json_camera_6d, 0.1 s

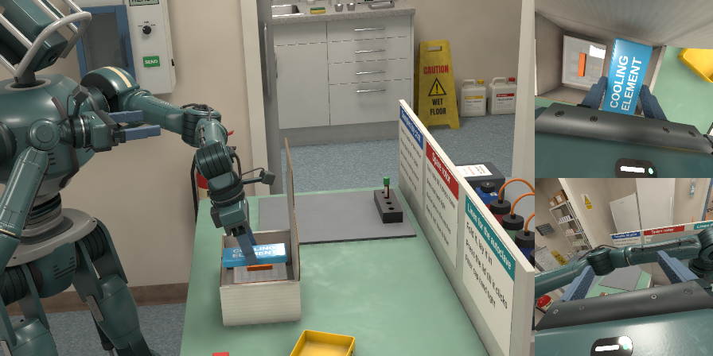R -253 -114 1538, 90 -15 41, 43 32 -84, 110. L -33 147 1490, 33 87 38, 4 38 -92, 57. Base. Camera 1716, -7 -93 -37
{"right": {"position": [-0.253, -0.114, 1.538], "rotation": [0.005, -0.935, -0.355, 0.435, 0.322, -0.841], "gripper": 0.110}, "left": {"position": [-0.033, 0.147, 1.490], "rotation": [0.943, -0.321, -0.093, 0.040, 0.385, -0.922], "gripper": 0.057}, "base": [0.000, 0.000, 0.000]}

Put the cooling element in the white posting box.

{"right": {"position": [-0.253, -0.114, 1.538], "rotation": [0.005, -0.935, -0.355, 0.435, 0.322, -0.841], "gripper": 0.110}, "left": {"position": [-0.027, 0.170, 1.503], "rotation": [0.943, -0.321, -0.093, 0.041, 0.386, -0.922], "gripper": 0.051}, "base": [0.000, 0.000, 0.000]}
